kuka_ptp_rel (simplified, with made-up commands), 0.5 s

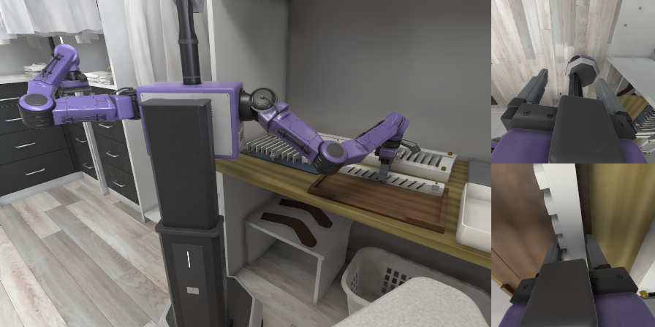R joints 136 135 70 87 -76 -129 -62, 162 -724 36, 0 0 -100, 89 -47 0, 49. L joints 89 141 122 125 -5 -154 104, 147 535 290, 0 0 -100, 77 -64 0, 94. Torso joints 803. Base. Camera -888 -329 528, 90 14 -40, 15 -99 -2

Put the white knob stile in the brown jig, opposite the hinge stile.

R: PTP_REL {A1 -5.45, A2 -4.15, A3 4.21, A4 3.59, A5 10.10, A6 -5.88, A7 9.54}
L: PTP_REL {A1 0.01, A2 -0.07, A3 -0.05, A4 -0.02, A5 -0.06, A6 0.01, A7 0.03}
